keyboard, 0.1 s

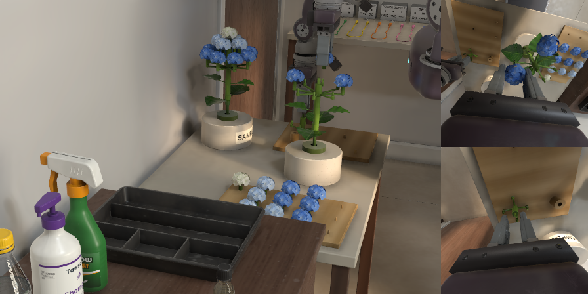R 249 640 1940, 1 100 0, -30 0 -95, 26. L 261 438 1702, 0 100 0, -30 0 -95, 39. Base. Camera 1446, 1 37 93, 100 -2 0

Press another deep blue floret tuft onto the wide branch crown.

L> f1 x39
